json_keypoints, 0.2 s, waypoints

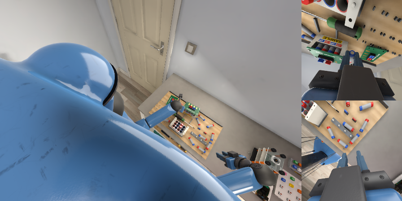R 375 -289 155, 20 26 -95, 78 -62 0, 30. L 508 95 86, 48 -6 -88, -12 99 -13, 17. Base. Camera 79 43 874, 36 32 -88, 66 -75 0
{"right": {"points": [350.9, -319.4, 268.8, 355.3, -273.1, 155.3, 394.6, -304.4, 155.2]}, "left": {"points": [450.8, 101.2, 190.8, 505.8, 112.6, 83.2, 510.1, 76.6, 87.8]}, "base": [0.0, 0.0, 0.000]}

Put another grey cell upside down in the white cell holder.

{"right": {"points": [350.9, -319.3, 268.8, 355.4, -273.1, 155.3, 394.7, -304.4, 155.2]}, "left": {"points": [442.0, 100.8, 226.0, 490.1, 86.7, 116.5, 495.0, 68.3, 122.8]}, "base": [0.0, -0.1, 0.000]}
